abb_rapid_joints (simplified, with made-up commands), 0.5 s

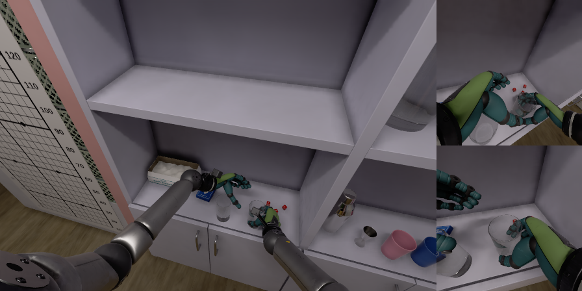R joints 42 -10 -86 28 -18 -19 138, 606 139 47, 16 60 -78, 97 -26 0, 52, tips 15 12 125, 21 79 126, 4 80 125, -12 75 122, -28 90 109. L joints 17 20 -8 67 72 -46 -2, 604 203 152, 4 -74 -67, -100 -7 2, 85, tips 15 3 124, 21 -97 125, 4 -97 125, -12 -98 122, -28 -96 107. Camera 123 41 858, 65 36 -67, 49 -87 0
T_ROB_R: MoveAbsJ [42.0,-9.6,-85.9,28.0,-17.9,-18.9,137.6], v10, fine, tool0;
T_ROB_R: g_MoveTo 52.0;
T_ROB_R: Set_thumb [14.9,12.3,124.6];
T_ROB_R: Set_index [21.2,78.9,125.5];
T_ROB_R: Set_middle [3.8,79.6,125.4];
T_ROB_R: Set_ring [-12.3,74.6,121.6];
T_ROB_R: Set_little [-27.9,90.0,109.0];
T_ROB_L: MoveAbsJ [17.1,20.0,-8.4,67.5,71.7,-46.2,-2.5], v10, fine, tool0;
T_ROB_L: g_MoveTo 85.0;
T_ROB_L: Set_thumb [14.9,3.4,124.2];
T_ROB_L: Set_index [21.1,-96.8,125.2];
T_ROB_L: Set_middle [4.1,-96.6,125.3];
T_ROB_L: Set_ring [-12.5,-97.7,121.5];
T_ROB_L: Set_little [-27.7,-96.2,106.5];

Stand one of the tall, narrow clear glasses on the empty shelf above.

T_ROB_R: MoveAbsJ [41.8,-6.7,-85.6,31.0,-17.5,-18.8,136.8], v40, fine, tool0;
T_ROB_R: g_MoveTo 36.0;
T_ROB_R: Set_thumb [17.9,51.1,114.1];
T_ROB_R: Set_index [20.3,55.5,120.5];
T_ROB_R: Set_middle [3.8,65.7,122.4];
T_ROB_R: Set_ring [-12.3,69.7,120.6];
T_ROB_R: Set_little [-27.8,86.1,110.1];
T_ROB_L: g_MoveTo 84.9;
T_ROB_L: Set_thumb [15.0,3.3,124.3];
T_ROB_L: Set_index [21.0,-96.0,125.2];
T_ROB_L: Set_ring [-12.5,-97.9,121.5];
T_ROB_L: Set_little [-27.9,-97.9,106.2];
